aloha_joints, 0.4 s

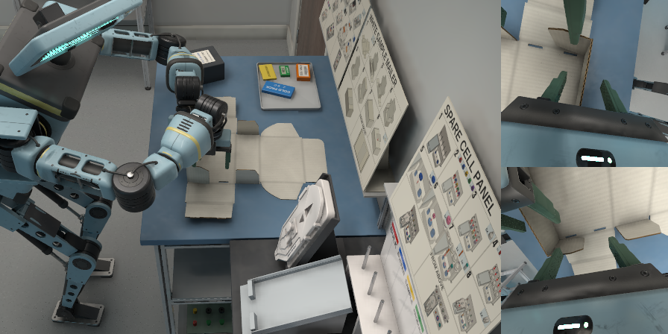R joints 118 23 -80 86 88 -98 -28, 553 -99 86, -2 1 -100, 100 1 -2, 86. L joints 102 22 -72 104 81 -74 -12, 475 -39 54, 2 -50 -86, -100 -2 -1, 64. Torso joints 349. Base. Camera 680 -1309 1318, -1 70 -72, 100 4 3
[1.786, 0.390, -1.262, 1.820, 1.413, -1.293, -0.202, 0.58, 2.066, 0.410, -1.402, 1.506, 1.545, -1.717, -0.488, 0.78, 0.349, 0.000, 0.000, 0.000]

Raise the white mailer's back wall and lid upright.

[1.787, 0.389, -1.260, 1.817, 1.414, -1.294, -0.204, 0.14, 2.052, 0.422, -1.414, 1.533, 1.518, -1.693, -0.478, 0.79, 0.349, 0.000, 0.000, 0.000]
